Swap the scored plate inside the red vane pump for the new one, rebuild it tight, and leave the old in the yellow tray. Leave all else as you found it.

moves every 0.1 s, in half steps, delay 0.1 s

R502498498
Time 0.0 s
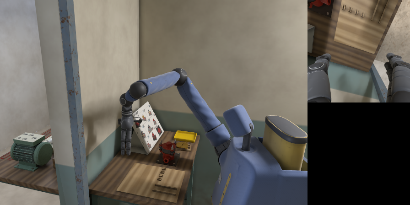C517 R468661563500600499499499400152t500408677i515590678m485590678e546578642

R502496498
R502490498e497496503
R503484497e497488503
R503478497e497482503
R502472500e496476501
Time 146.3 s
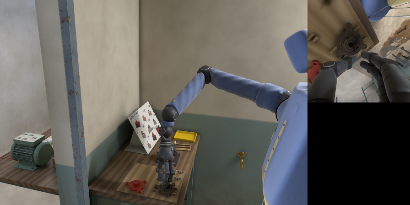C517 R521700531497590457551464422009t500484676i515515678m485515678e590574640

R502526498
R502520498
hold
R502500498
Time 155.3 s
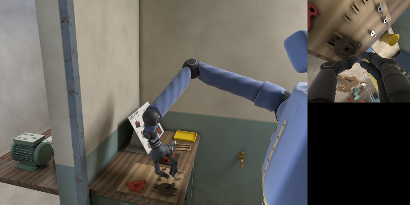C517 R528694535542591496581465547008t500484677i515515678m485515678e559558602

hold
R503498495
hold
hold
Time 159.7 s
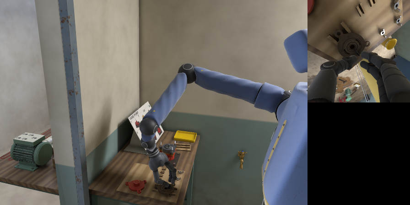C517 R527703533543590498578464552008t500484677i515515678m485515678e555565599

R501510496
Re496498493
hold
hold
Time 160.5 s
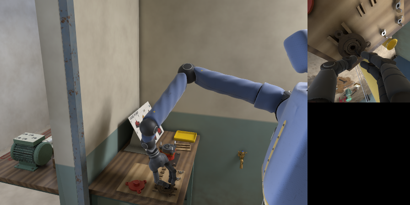C517 R527700533543590498578464552008t500484677i515515678m485515678e556561600

R500472498
hold
R502498498
hold
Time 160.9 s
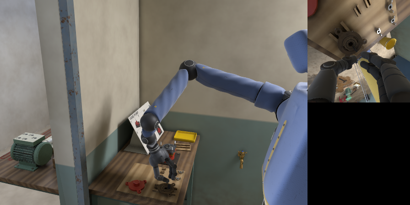C517 R527695532543590498578464552008t500484677i515515678m485515678e557559600

R502500498
R503512497
R503524497
R502532498
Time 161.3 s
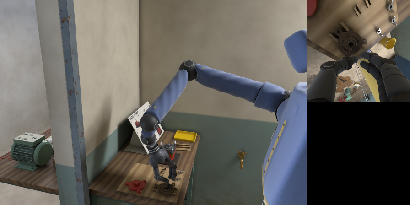C517 R527697532543590498578464552008t500484677i515515678m485515678e556561600

R500532498
R501526496
R503520495
R502510498
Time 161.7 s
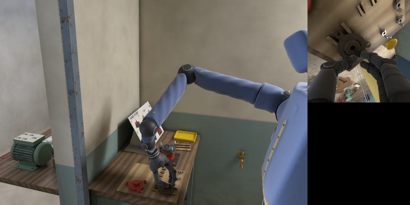C517 R527704532543590498578464552008t500484677i515515678m485515678e555566599

hold
hold
hold
Rt500505500i500495500m500495500
hold
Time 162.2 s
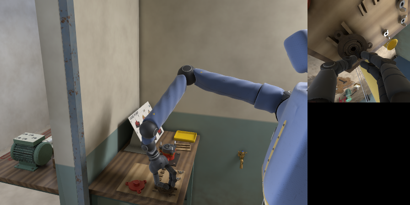C517 R527705532543590498578464552007t500485677i515514678m485514678e555566599

Rt500505500i500494500m500495500
Rt500502500i500498500m500498500
Rt500503499i500497499m500497499
Rt500504498i500496498m500496498
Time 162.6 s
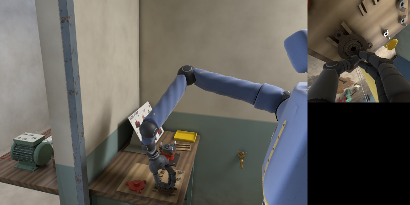C517 R527705532543590498578464552000t500489677i515510678m485509678e555566599

Rm500497499
hold
hold
R502488498
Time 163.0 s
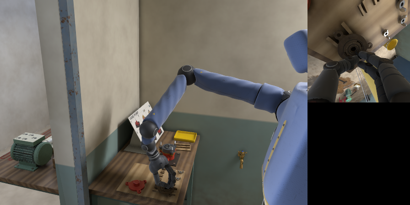C517 R527705532543590498578464552000t500491676i515509678m485507677e555566599

R502476498
R502464498
R503458497
R502464498
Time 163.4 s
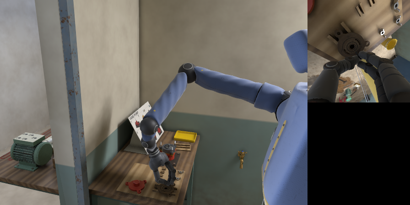C517 R527698532543590498578464552000t500491676i515509678m485507677e557561600

R500474498
R502486498
R502494498
hold
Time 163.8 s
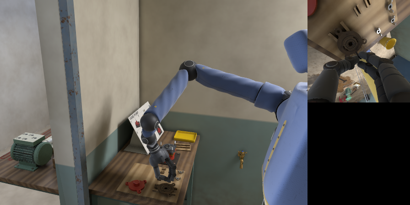C517 R527695532543590498578464552000t500491676i515509678m485507677e557559600

hold
R503492512500492502500e502486498
R505486532499482504500e512472508
R507476560497470507500e525458519
R510468586496460509500e537446529
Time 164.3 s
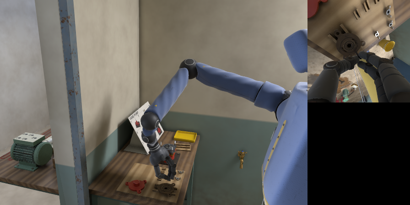C517 R528693538541591501573467559000t500491676i515509678m485507677e560553602

R510462606496450511500e549434537
R511458620498442511500e555430537
R512456624500438510500e559432537
R512456622502438508500e560436534
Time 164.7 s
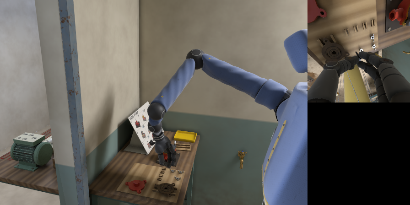C517 R530685563530594512546474585000t500491676i515509678m485507677e573538611

R512458624505438505500e560442530
R513462626507436503500e561458536
R513472626508436500500e565490558
R513480628512438497500e564500560
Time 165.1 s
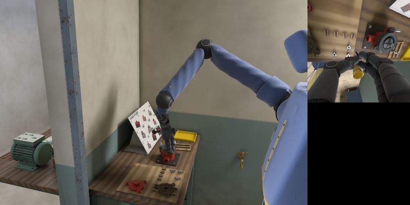C517 R532677592517595526502473596000t500491676i515509678m485507677e589528622

R513490630514438497500e556492543
R510494623515438495500e553494540
R509506598515450495500e548526551
R507516572511464496500e535542548
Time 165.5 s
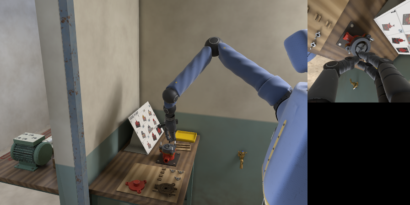C517 R535676620505592539458466584000t500491676i515509678m485507677e601529632

R504526540508480498500
R503526514
R502516500502498500500
hold
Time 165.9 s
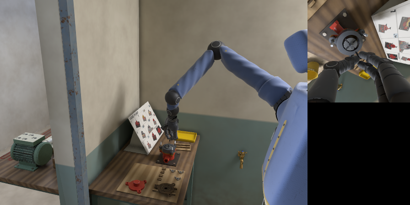C517 R535682629501590543448464577000t500491676i515509678m485507677e603534636

R501498496502500502500
hold
hold
R499508496e502530518
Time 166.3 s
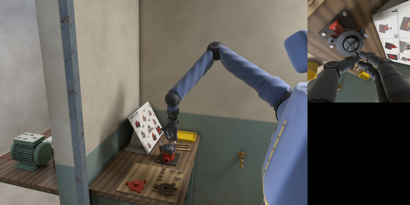C517 R536682628501590544447463577000t500491676i515509678m485507677e602534635

R499522494e504552530
R502528498e498546521
R502524498
R499516496500498502500
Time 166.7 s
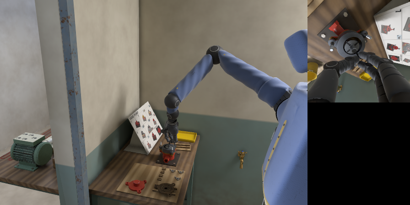C517 R535687628501590544448463577000t500491676i515509678m485507677e601542639

R501512494
hold
hold
hold
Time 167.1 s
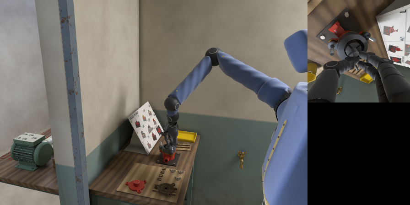C517 R535690628500590544447463576000t500491676i515509678m485507677e601543639

Rt500501500i500498500
Rt500499500i500499500
Rt500498500i500502500m500502500
Rt500497500i500503500m500503500
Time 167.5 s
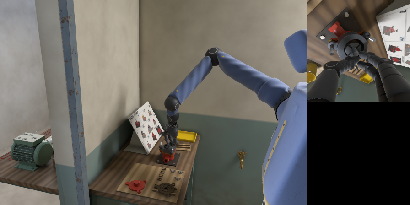C517 R535690628500590544447463576000t500490676i515509678m485507677e601543639

Rt500496500i500505500m500505500
Rm500505500
Rt500497500i500503500m500505501
hold
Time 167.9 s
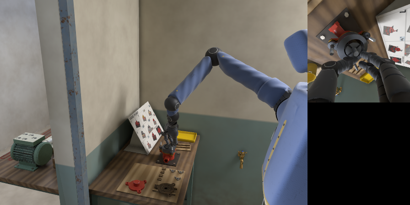C517 R535690628500590544447463576004t500486676i515514678m485512677e601543639

hold
Rt500499500
R502496498m500501500
R502494498
R502488498
R502478498
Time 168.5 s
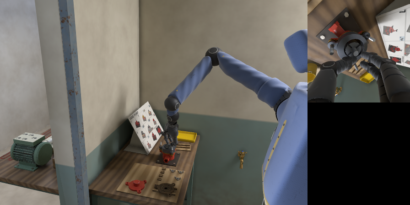C517 R535689628500590544447463576008t500484676i515515678m485515678e602543639

R502462498
R502442498
R502428498
R502424498e523460495
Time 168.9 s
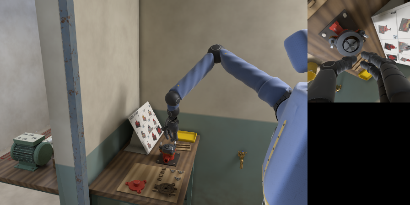C517 R535678628500590544447463576008t500484676i515515678m485515678e607536639

R501436496
R501454496
R500474500
R500488500
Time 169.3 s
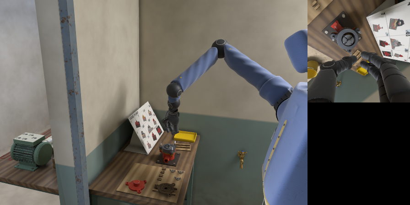C517 R535667628500590544447463576008t500484676i515515678m485515678e610530639

hold
R501496496
hold
hold
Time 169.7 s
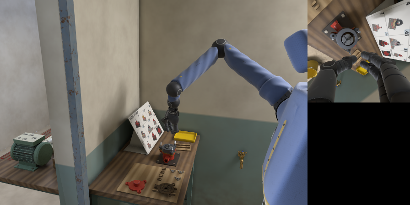C517 R535667628500590544447463576008t500484676i515515678m485515678e610530638

Rt500499501i500501500m500501500
Rt500489505i500511504m500511504
Rt500468508i500535507m500534507
Rt500445504i500555504m500552504
Rt500440496i500556497m500559497
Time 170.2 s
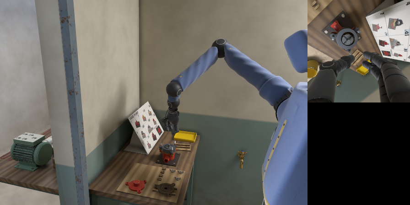C517 R535667628500590544447463576051t500463683i515537684m485536684e610530638

Ri500543493m500545493
Rt500478494i500524494m500525494
Rt500489497
Rt500494498
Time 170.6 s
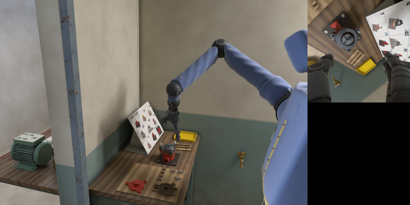C517 R535667628500590544447463576152t500411678i515588679m485589679e610530638

R501498496500502500500t500503499i500497499m500497499
R498500490498508502500t500513500i500489500m500489500
R493502485498516509500t500512500i500489500m500489500
R487504476497528515500t500511500i500489500m500489500
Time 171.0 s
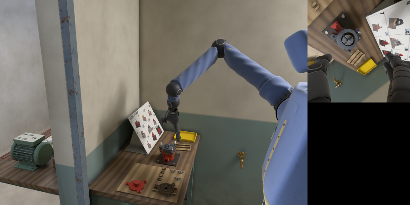C517 R535668627501590543451463579143t500416677i515582679m485582679e609531638

R483508467496540519500t500508499i500490499m500489499
R477510460494548522500t500506499i500490499m500490499
R476512456493552524500t500505500i500489500m500489500e474522495
R476512454491556524500t500506500i500488500m500488500e476522495
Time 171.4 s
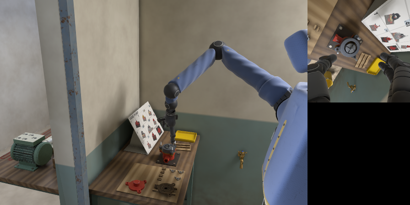C517 R530670620500592540485461591119t500427676i515568678m485568678e604534637

R476512454491558524500t500508500i500488500m500487500e477526497
R474514456492556522500t500509500i500488500m500488500
R474514454492556522500t500509500i500488500m500488500
R476514454492558522500t500509500i500488495m500488494
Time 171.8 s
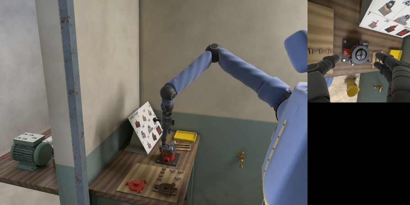C517 R524674610500594534532468589095t500436676i515554678m485553678e598539635

R474512454492558520500t500509500i500488490m500488490
R474512454492558520500t500509500i500488485m500488485e476526493
R476514454492558520500t500510500i500495493m500495493e478526494
R476514454492558518500t500512493i500497494m500497494e479530496
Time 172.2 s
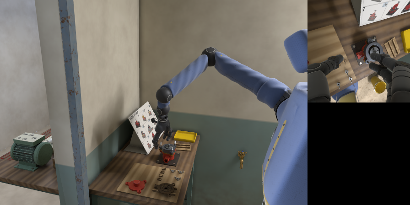C517 R518678600500596529572480566067t500447677i515537666m485537665e592544633

R474514454491558516500t500512488i500499497e479534498
R474514454491560516500t500510487i500501500m500501500e479534496
R474514454491560516500t500509498i500495498m500496498e478526490
R476514454491560516500t500497503i500500499m500500499e475502479
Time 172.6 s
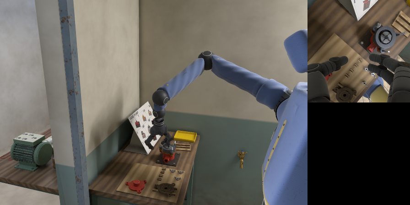C517 R512681591500597522596494527052t500462664i515536663m485536663e586550631

R476514454493560514500t500499499e473504477
R474512454492560512500t500502495i500500499m500499499e475524487
R474514454490560512500t500509495i500494498m500494498e481536496
R474516456490560512500t500501497i500501500m500501500
